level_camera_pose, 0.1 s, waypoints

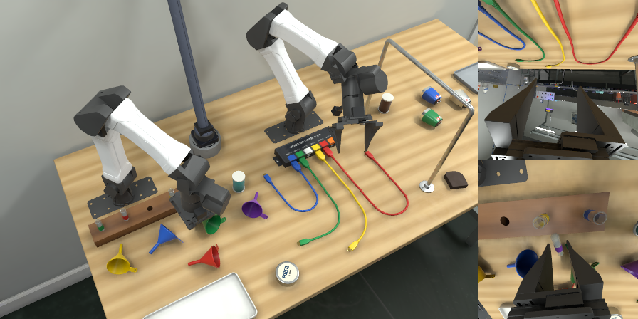R -154 1025 639, -7 99 12, 82 -1 57, 30. L 321 953 782, 8 64 -76, 100 -5 6, 75. Camera 1076, 0 79 61, 100 0 0
R461756410493599512582499557030 L580738446508564424600495506075

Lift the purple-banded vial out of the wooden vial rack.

R461758410492599512582500558031
